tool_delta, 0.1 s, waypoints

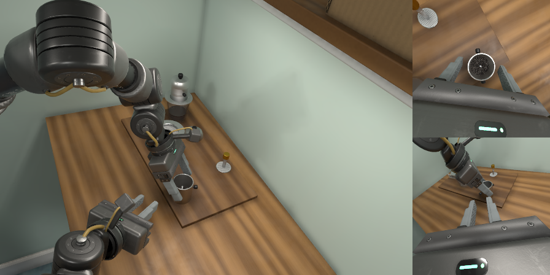R -56 573 427, 39 36 85, 91 0 -42, 24. L 20 644 555, 44 89 -10, -23 0 -97, 80. Camera 710, 8 65 75, 99 -13 0

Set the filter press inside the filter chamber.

R501499500500499500500 L513485470500500500460
